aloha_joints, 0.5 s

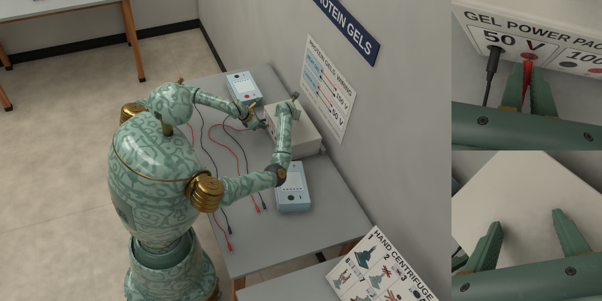R joints 82 12 -51 68 72 -81 -148, 739 -36 126, 56 37 -75, 55 -83 0, 60. L joints 85 25 -82 94 60 -75 -106, 656 43 49, 63 -24 -74, -37 -93 -1, 10. Torso joints 205. Base. Camera -352 -916 1495, 41 50 -76, 77 -64 -1
[1.483, 0.437, -1.423, 1.638, 1.052, -1.302, -1.846, 0.09, 1.429, 0.202, -0.895, 1.187, 1.249, -1.412, -2.585, 0.54, 0.205, 0.000, 0.000, 0.000]

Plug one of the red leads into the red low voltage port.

[1.492, 0.400, -1.419, 1.562, 1.057, -1.273, -1.888, 0.00, 1.426, 0.194, -0.901, 1.157, 1.258, -1.417, -2.597, 0.54, 0.204, 0.000, 0.000, 0.001]
